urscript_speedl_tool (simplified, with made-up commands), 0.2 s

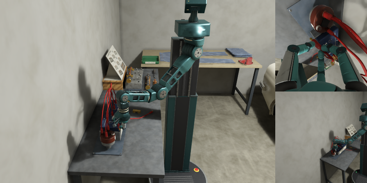R -134 854 1260, -30 81 50, -43 -58 69, 16, tips 0 -29 154, 8 5 149, -10 6 149. Base. Camera 1069, 0 44 90, 100 1 0

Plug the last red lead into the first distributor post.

speedl(in_tool([0.079, 0.041, 0.059, -0.28, 0.21, -0.44]), a=5)
rq_move(226)
set_thumb([0.000, 0.006, -0.003])
set_index([0.000, 0.000, 0.000])
set_middle([0.000, 0.000, 0.000])
set_base([0.000, 0.000, 0.00])
